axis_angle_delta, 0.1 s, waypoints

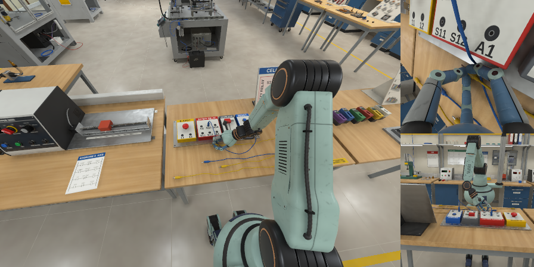R 449 51 20, 18 62 -76, -20 -73 -65, 3, tips 0 -7 144, 11 0 144, -10 3 144. Base. Camera 45 199 715, 58 -8 -81, -14 -99 0

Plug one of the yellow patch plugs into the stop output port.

position: 0.0 0.1 1.9; rotation: -0.52 0.26 0.81 0.6; gripper: 0.0; thumb: 0.0 0.5 -0.2; index: -1.1 0.0 -0.5; middle: 1.1 -0.4 -0.5
base: 0.0 0.0 0.0
